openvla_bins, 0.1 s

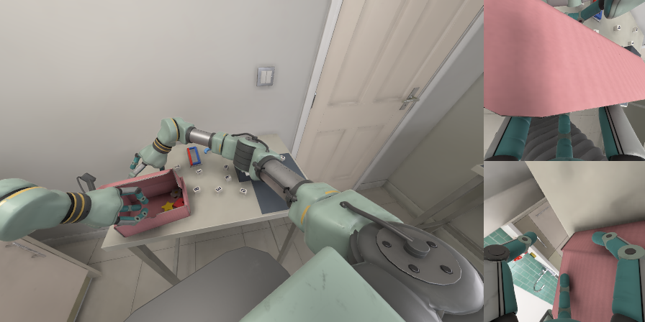R -387 61 608, -66 71 25, 62 70 -35, 97, tips 0 -56 147, 49 28 147, -49 29 146. L -296 134 474, 25 25 93, 35 -92 16, 13, tips 0 15 146, 13 -7 147, -12 -7 147. Base. Camera 1411, 0 -75 -67

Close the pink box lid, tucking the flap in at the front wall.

128 128 128 128 128 128 175 128 128 128 128 128 128 128 128 128 131 125 116 117 121 121 25 128 128 128 128 128 128 128 128 128 128 128 128
